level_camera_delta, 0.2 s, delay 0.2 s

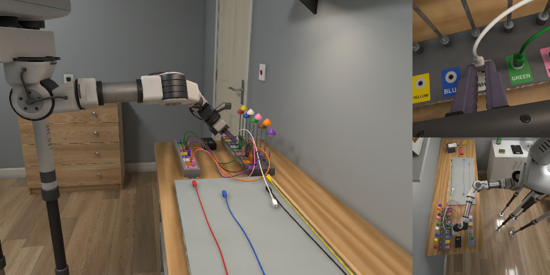R 129 379 1300, 70 70 13, 18 0 -98, 11. Base. Camera 442, 1 28 96, 100 -3 0

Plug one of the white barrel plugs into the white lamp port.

R500516500500500501489 B500500500
